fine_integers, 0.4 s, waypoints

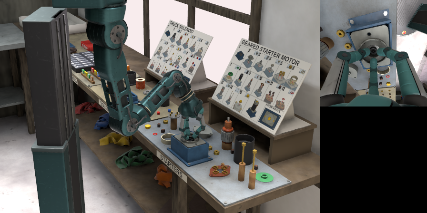R 354 215 92, -1 3 -100, -99 17 1, 19, tips 0 -18 152, 15 9 152, -15 9 152. Base. Camera 340 -1473 951, -6 91 -40, 100 6 0
35363,21455,9178,-20224,23894,392,1895,0,-1801,15228,1513,874,15249,-1546,892,15218,0,0,0

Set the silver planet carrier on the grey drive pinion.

35373,21472,10718,-20223,23911,396,1983,0,-1806,15203,1546,877,15282,-1559,884,15267,7,0,1
